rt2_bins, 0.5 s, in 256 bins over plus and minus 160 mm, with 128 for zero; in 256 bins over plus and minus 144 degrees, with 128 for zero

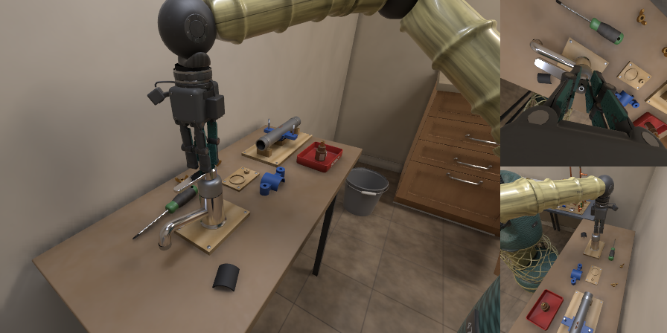R 677 1 960, 1 -1 -100, 25 -97 1, 20. Camera 351 297 1199, 49 -70 -52, -82 -58 0

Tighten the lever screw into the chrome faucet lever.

0 121 134 129 128 128 181 210
